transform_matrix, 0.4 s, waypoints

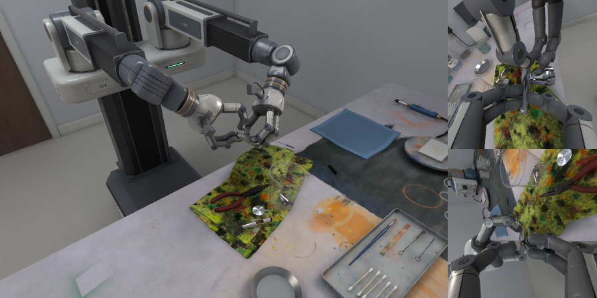R 696 9 132, 26 70 -66, -23 -62 -75, 15, tips 0 -17 129, 12 16 131, -12 15 130. L 718 34 101, 32 -73 -60, -91 -6 -42, 5, tips 0 14 130, 12 -7 131, -12 -7 131. Camera 1149 -351 543, -65 44 -62, 59 81 -3
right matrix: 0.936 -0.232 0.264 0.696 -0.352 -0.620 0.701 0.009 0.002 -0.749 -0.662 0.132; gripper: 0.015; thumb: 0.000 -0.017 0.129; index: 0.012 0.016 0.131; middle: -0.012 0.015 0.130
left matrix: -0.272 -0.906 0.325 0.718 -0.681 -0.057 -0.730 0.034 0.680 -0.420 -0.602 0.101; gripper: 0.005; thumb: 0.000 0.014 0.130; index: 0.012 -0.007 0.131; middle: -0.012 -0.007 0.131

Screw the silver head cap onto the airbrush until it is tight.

right matrix: 0.780 0.571 0.256 0.696 0.250 -0.660 0.709 0.005 0.574 -0.489 -0.657 0.129; thumb: 0.000 -0.016 0.129; middle: -0.012 0.016 0.131
left matrix: -0.272 -0.906 0.325 0.718 -0.681 -0.057 -0.730 0.034 0.680 -0.419 -0.601 0.102; gripper: 0.000; thumb: 0.000 -0.004 0.117; index: 0.012 0.008 0.120; middle: -0.012 0.011 0.118
